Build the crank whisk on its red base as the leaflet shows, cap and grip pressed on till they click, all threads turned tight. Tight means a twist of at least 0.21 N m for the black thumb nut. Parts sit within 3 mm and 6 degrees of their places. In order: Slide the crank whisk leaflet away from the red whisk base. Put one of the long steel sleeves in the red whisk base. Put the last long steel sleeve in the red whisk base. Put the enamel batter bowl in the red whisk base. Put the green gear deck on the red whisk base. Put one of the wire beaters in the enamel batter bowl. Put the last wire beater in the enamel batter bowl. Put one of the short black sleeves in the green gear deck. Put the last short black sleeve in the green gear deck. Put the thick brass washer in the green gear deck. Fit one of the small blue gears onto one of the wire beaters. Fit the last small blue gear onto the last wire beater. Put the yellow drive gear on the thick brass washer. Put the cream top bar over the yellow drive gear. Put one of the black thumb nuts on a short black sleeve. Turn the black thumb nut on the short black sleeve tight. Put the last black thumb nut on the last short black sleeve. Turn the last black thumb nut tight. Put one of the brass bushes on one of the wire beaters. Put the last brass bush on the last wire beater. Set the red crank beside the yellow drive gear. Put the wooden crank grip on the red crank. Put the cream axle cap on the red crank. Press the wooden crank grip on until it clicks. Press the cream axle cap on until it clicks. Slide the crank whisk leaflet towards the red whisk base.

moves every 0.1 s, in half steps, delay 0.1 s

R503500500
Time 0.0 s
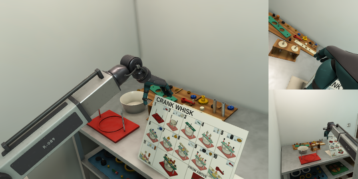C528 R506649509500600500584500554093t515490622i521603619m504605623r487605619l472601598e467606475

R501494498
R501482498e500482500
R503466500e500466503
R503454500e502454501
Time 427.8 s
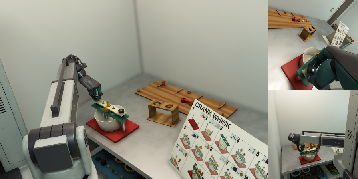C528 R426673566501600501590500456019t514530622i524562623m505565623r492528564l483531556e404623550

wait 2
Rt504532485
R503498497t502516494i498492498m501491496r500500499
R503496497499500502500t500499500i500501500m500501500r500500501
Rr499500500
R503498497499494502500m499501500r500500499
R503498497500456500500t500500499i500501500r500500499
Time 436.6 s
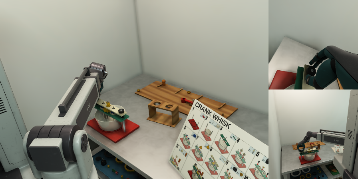C528 R425673566498600501464499593030t515525622i524570623m506570623r491531578l482532570e438623516

R501500498498506499500
R501498498500510500500t500501500i500494500m500495500
R503498500500536500500t500499500i500493499m501500500
R504500501500564500500t501507498i499496499m500496499
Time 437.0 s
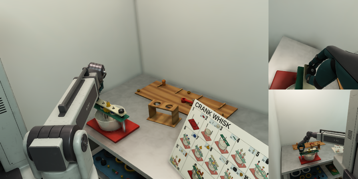C528 R425673566499600500471500596024t515527622i524564623m506567623r491532578l482532570e437623515

R503500500500576500500t503522493i498491498m499490496r500499496l501499498
R506500499500578500500t504533486i497484496m499483493l501499496
R507498501501580498500t505527489i497486496m499484493r500499496l502499496
R507498501501578498500t509528488i497486496m499483493r500499496l502499496
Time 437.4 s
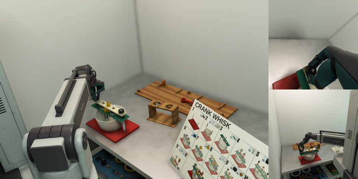C528 R425673566498600500525500597019t509529621i525561623m507567623r491531576l482531567e426623512

R504500498500500500500t514531486i496487496m499481492r500499496l502500496
Rt517532486r500499496l501499496
Ri496485495m499482492r500499496l501499496
R503500500i496483494r500499496l500499496
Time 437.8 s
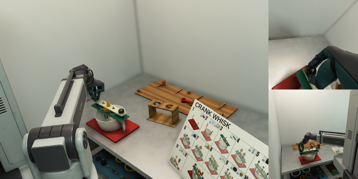C528 R425673566499600501532500595020t509529622i525562623m508566623r492530572l484531562e422623513

hold
Rt515533484i496481494r500499496
R503498500500510500500t515535483i496480494m499481492r500499496l500501499
R503498500500524500500t516535482r500500496
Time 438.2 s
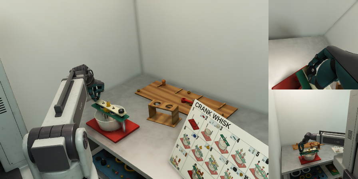C528 R425673566499600500532500595020t509529622i525562623m506566623r492528568l483530559e422623513

R504500501500534500500i495480493r500500496l500501499
R504498501500536500500m499481491
R507498498500536500500t508533483r500500497
R508498496500538500500t506532484i497484495m498480491
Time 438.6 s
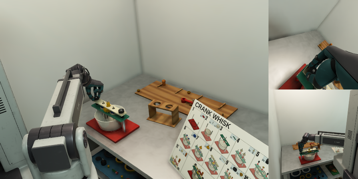C528 R424673566499600501553500585017t518531621i523560622m507566623r492528565l483531557e418623515

R509498495500538500500
R511498493500536500500t496520490i498485494m498478489
R509498489497536500500t494515493i498485494m500479491
R507498488497538500500
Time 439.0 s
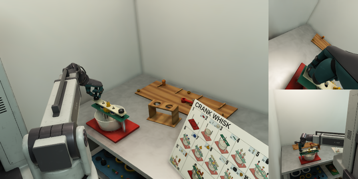C528 R425673568499600502573499568000t526549614i523555621m505564622r492528565l483531557e413623518

R506500489497538500500
R506502489498536499500t494518491i495484493m496477490
R508502491498536499500i494483493m494476490
R506502489497538500500
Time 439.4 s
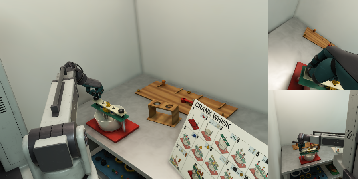C528 R425672567499600503588499547000t528549615i526557622m504564624r492528565l483531557e409622523

R505502491497538500500t493518490i496481493
R499500492497536500500
R495498493497536500500m496486493l501500500
R495498493499536502500t488488507i505508502m498504502r499503513l499502514
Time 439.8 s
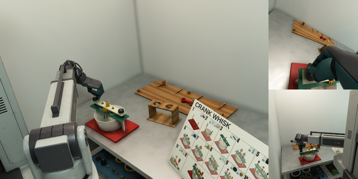C528 R427673567500600502598500522000t527553615i518552620m508554621r492528565l483531557e406623530

R495498493499528502500t487491507m498504502
Rt489499502i504501501m498496499r499502509l499501511
R500500497t492513493i501489497m498486494r500500498l501500500
Rt494520486i498482494m498480490l502499496
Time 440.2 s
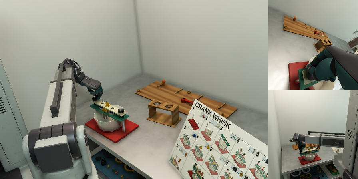C528 R426673567500600502600500506000t527551618i523560622m507558623r491531577l482532569e404622535

R501498498500500500500
R500498500t495520486i497482494r500499496l502500496
Rr500499496l501500496
Rt496519487r500499496
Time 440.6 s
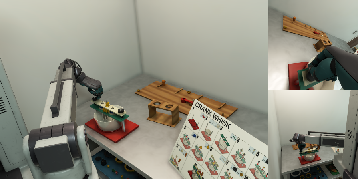C528 R427673567501600502600499506000t525553617i521560622m507555622r492530572l483531563e404623535

Rr500499496l500499496
Rt496516488i500483494m498485491l501500498
R493498496497500503500t494502496i501491498m499495496r500500501l500500502
R491498495t492481503i502505501m500508500r500501503l500501506
Rt491471504i502512501m499514500r499503506l500500508
